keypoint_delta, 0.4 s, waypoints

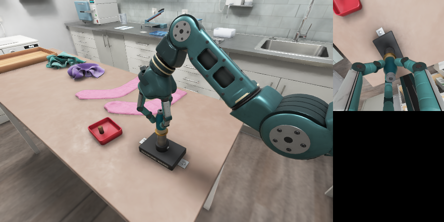R -26 307 374, 0 100 0, 100 0 -4, 26, tips 0 -17 151, 21 12 152, -19 11 152. Base. Camera 460, -1 60 80, 100 2 0

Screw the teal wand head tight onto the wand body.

R500498500493499500507499499t500494500i505503500m496502500 B500500500
